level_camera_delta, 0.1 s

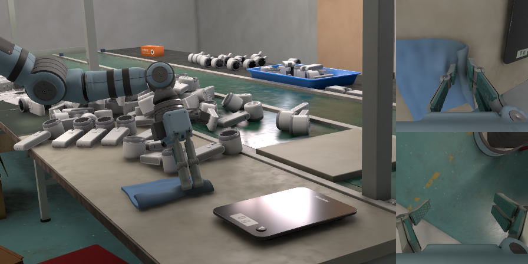R -345 354 507, 0 100 0, 29 0 96, 120. L -42 384 1190, 21 91 -36, 34 -41 -85, 22. Camera 1163, -1 23 97, 100 6 0

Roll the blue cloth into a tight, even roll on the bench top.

R500500500500500500501 L497499509516503507509
